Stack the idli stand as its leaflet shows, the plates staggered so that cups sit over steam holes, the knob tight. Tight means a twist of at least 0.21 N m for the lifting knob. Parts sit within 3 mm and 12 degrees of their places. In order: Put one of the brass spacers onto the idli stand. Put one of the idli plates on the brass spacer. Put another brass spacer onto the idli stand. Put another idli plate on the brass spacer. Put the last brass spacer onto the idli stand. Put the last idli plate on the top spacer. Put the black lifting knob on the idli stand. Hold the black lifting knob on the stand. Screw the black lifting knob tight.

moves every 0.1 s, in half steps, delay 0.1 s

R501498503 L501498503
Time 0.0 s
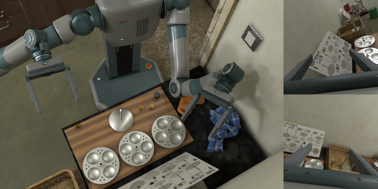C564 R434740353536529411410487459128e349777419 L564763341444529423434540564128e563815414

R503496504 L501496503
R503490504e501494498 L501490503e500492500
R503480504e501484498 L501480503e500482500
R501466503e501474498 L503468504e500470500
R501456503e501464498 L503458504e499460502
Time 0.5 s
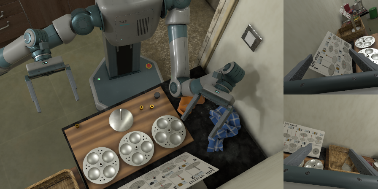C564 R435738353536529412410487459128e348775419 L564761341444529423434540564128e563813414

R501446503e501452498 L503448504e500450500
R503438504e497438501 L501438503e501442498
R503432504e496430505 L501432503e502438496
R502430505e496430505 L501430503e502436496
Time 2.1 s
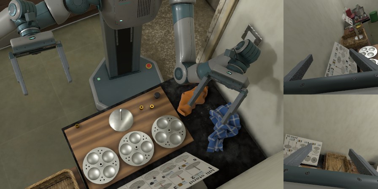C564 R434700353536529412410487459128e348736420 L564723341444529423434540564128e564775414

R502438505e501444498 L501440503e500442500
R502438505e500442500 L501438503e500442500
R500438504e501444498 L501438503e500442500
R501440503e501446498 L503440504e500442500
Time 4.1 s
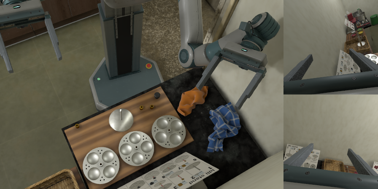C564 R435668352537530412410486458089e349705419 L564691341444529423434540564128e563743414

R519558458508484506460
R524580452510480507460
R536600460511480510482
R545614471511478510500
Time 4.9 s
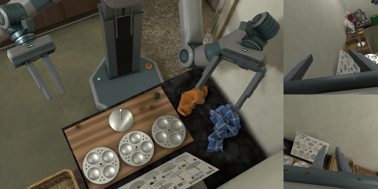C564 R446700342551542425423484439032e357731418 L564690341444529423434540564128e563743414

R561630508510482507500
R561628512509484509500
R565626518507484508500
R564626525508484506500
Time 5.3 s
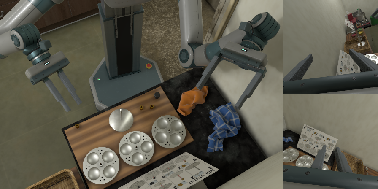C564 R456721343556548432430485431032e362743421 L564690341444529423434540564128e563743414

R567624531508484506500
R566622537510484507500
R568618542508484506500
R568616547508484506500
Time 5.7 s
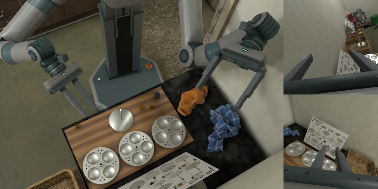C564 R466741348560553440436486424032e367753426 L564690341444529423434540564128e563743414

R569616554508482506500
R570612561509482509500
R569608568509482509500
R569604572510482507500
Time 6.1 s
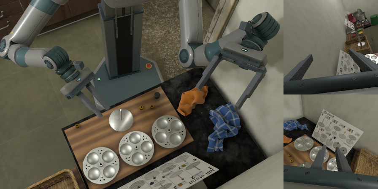C564 R477759356563558448445487418032e373763431 L564690341444529423434540564128e563743414

R568602578510482507500
R568598585510482507500
R567594591509482509500
R567590595509480509500
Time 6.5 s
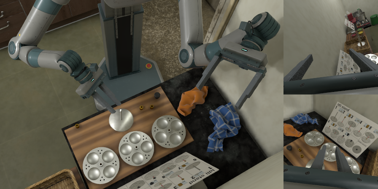C564 R488776369565563458453489412032e379770437 L564690341444529423434540564128e563743414

R564586601511478510500
R561584602512478508500
R557586584512480508500
R554592562510480507500
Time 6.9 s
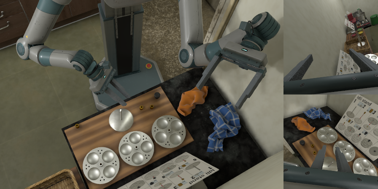C564 R497790384566568469464492407032e384776443 L564690341444529423434540564128e563743414

R555602543510480507500
R557612535511480510500 L503498504
R557616530511480510500
R554614526509480509500
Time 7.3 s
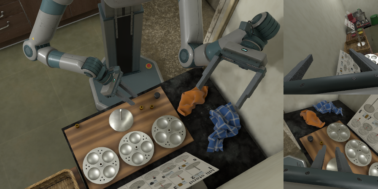C564 R506807390566573480475496403032e391781444 L564690341444529423434540564128e563743414

R543598521508484506500
R531578515506488505500
R518548509
R509524504501496503500
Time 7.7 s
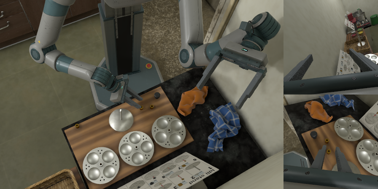C564 R512821392565575488482499402032e396783443 L564690341444529423434540564128e563743414

R503508504
hold
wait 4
R500496504
hold
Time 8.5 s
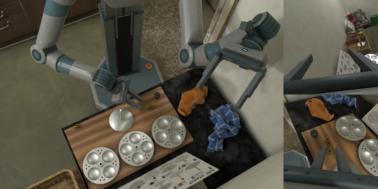C564 R512822392564576489483499401032e396783443 L564690341444529423434540564128e563743414

hold
R501498503
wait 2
R506522501
R511544501
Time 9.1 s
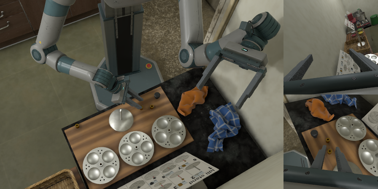C564 R512822393564576489483499401032e396783443 L564690341444529423434540564128e563743414

R515560501
R516560499
R512544499500500500500
R506526501
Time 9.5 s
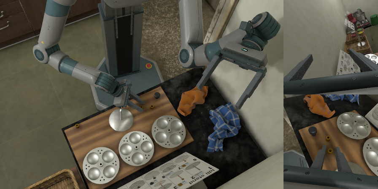C564 R515832392564576489483500401032e399785445 L564690341444529423434540564128e563743414

hold
hold
R501500503
R501500503500500500468
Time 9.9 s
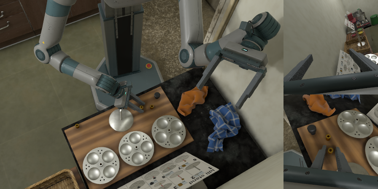C564 R515833392564576489483500401032e400785445 L564690341444529423434540564128e563743414

hold
hold
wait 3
R496474498500502500500
R489448495500504500500
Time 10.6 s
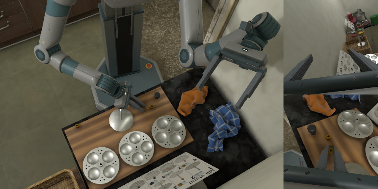C564 R515834392564576489483500401017e400785445 L564690341444529423434540564128e563743414

R478414487500508500500
R466394479500514500500
R452382470500516500500
R443380465500518500500
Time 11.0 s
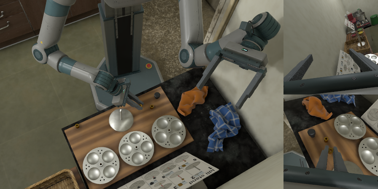C564 R511821390564576486478500402017e396783443 L564690341443529423434540564128e563743414

R434384461500518500500
R428392456500520500500
R423408453500518500500
R421426452500518500500
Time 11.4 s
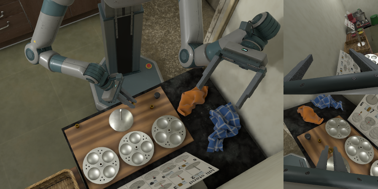C564 R501803383562576479468500405017e388777438 L564690341443529423434540564128e563743414

R434460461500514500500
R452490472500510500500
R472506484
hold
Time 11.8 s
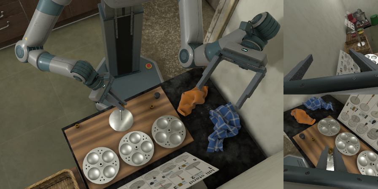C564 R490797377560576475461500408017e382773437 L564690341443529423434540564128e563743414

hold
hold
hold
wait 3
R503498504
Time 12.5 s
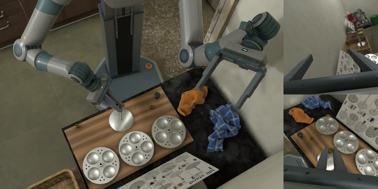C564 R489797376560576475461500408017e381772437 L564690341444529423434540564128e563743414

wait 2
R501500503
R501504503499500502500
R501508503500502504500
R503512504502502505500
R504512502504500506500
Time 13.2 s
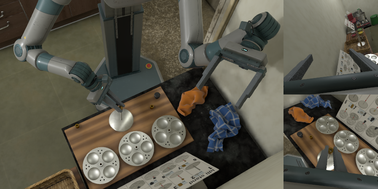C564 R489798376559576474460500408017e382773438 L564690341444529423434540564128e563743414

R504512502504500506500
R504512502502500505500
R504512502
R504512502
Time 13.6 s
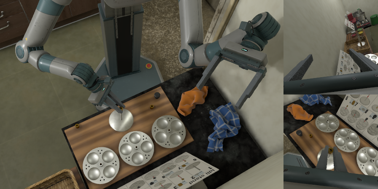C564 R490801376556579475460500408017e384774436 L564690341444529423434540564128e563743414

R504512502
R504512502
R501512503497500496500
R501510503498500495500
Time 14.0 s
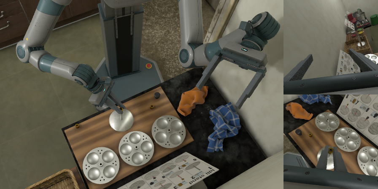C564 R490803376556579475460500408017e384774437 L564690341444529423434540564128e563743414

hold
R499502502499500497500
hold
hold
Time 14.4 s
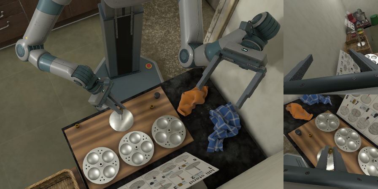C564 R490804376558577475460500408017e383774439 L564690341444529423434540564128e563743414

hold
R501522503499500497500
R501548503497500496500
R502576505498500495500
R500592504497500496500
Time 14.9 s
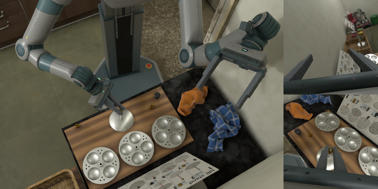C564 R490809376559576475460500408017e383775443 L564690341444529423434540564128e563743414

R501600503
R501600503
R501586503
R501568503
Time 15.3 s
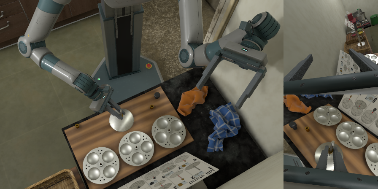C564 R490822376561575474461500408017e384777447 L564690341444529423434540564128e563743414

R499540502
R501520503
hold
hold
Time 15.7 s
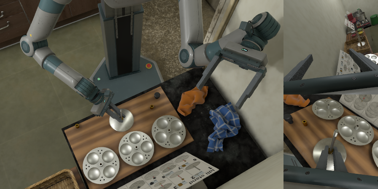C564 R490831376560575474460500408017e385779449 L564690341444529423434540564128e563743414

hold
R501498503500500500515
hold
hold
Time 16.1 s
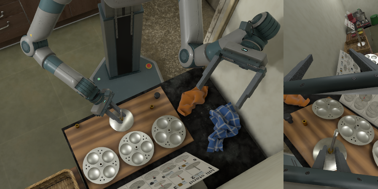C564 R490832376560575474460500408032e385779449 L564690341444529423434540564128e563743414

hold
R496496503
R479490510
R455480518
R430466524500502500500
R419454520500504500500
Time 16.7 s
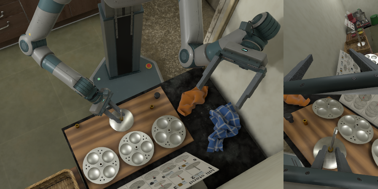C564 R486830377560575474460500408032e380775451 L564690341443529423434539564128e563743414

R435450501498504499500
R462450477498504499504
R506454443498504499500
R542458418500506500500
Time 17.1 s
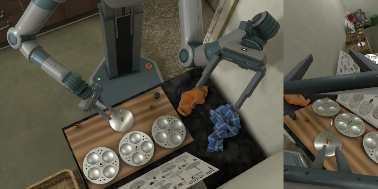C564 R476823377560575472458500409036e372770451 L564690342444529423434540564128e563743414

R570466403501506498500
R583472398499508497500
R590478399
R593484401498508499500
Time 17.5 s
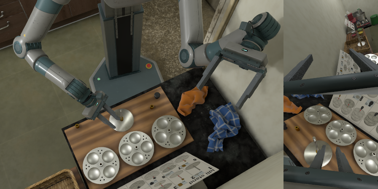C564 R485818363560575471456500410036e382774441 L564691341444529423434539564128e563743414

R593492405498508499500
R591498411
R576508428498506499500
R557514448
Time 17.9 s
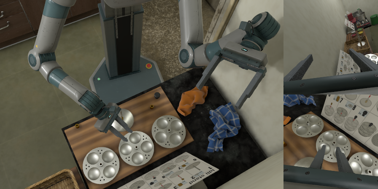C564 R499817348559574468452501412036e399779428 L564690341444529423434540564128e563743414

R535512470
hold
hold
hold
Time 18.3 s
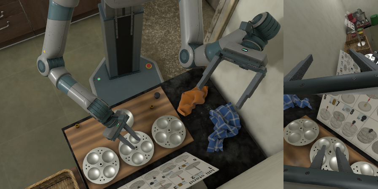C564 R507819341559574467451500413036e408780423 L564690341444529423434540564128e563743414

hold
hold
R505522498
R509544495
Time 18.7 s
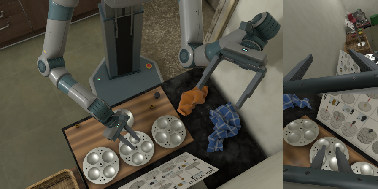C564 R507819340559574467451500413036e408780423 L564690341444529423434540564128e563743414

R512560495
R512560495
R509544495
R505526498
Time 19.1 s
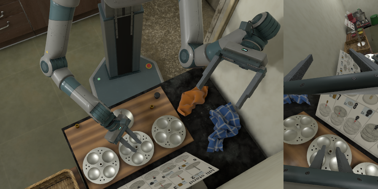C564 R509829339559574467451500413036e411782424 L564690341444529423434540564128e563743414

R502510501
hold
hold
R501498503500502500464
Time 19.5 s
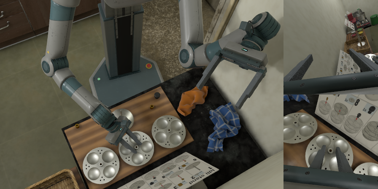C564 R509831339559574467451500413036e411782424 L564690341444529423434540564128e563743414

hold
hold
hold
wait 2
R500476504500498500500
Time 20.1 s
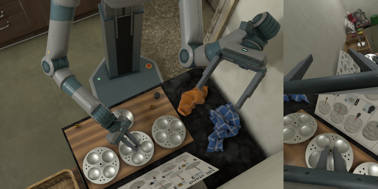C564 R509831339559574466450500413017e412782425 L564690341444529423434540564128e563743414

R497452510500496500500
R493418519500490500500
R486396529500486500500
R481382538500482500500
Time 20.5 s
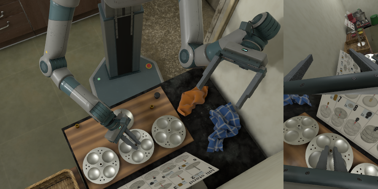C564 R508821341560574468453500412017e408780423 L564690341443529423434540564128e563743414

R479380548500480500500
R475382559500480500500
R471386568500480500500
R465394576500480500500
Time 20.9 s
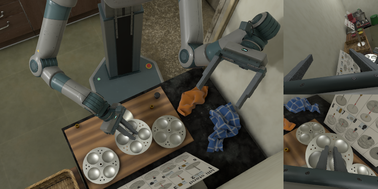C564 R504802349562574474462500407017e398774419 L564690341443529423434540564128e563743414

R460404585500478500500e435462501
R455426596500478500500
R451452603500480500500
R454486602500480500500
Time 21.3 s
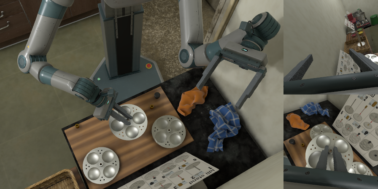C564 R498791361565574480472499404017e390769420 L564690341443529423434540564128e563742414

R459516593503482499500
R469536572503484499500
R479542548503488499500
R489532526
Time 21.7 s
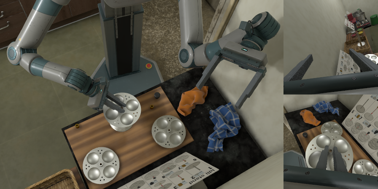C564 R491794375567573487481500402017e378765429 L564690341443529423434540564128e563743414

hold
hold
hold
hold
R501498503
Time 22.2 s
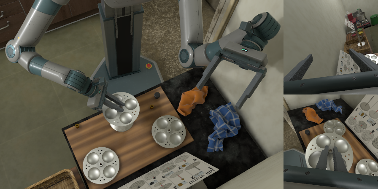C564 R490796376567574489483500401017e377765431 L564690341444529423434540564128e563743414

R501502503
R501506503
R501510503499500502500
R501512503498500504500
R501512503499500506500
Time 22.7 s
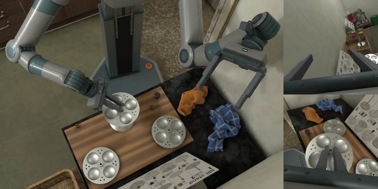C564 R490797376566574488483500401017e377766431 L564690341444529423434540564128e563743414

R501512503501500507500
R502512501501500507500
R504512502502500505500
R504512502
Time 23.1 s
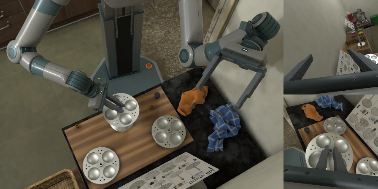C564 R490799376564576489483500401017e378766430 L564690341444529423434540564128e563743414

R504512502
R504512502499500502500
R503512504
R501512503499500497500
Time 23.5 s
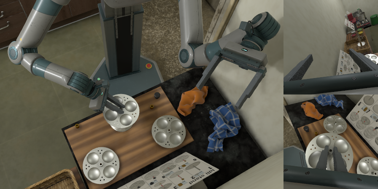C564 R490802376563577489483500401017e379767430 L564690341444529423434540564128e563743414

R501512503498500495500
hold
hold
hold
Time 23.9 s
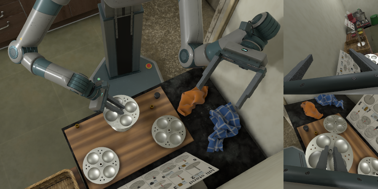C564 R490804376564576489483500401017e379768432 L564690341444529423434540564128e563743414

hold
hold
R501518503500500496500
R501538503499500493500
R501562503
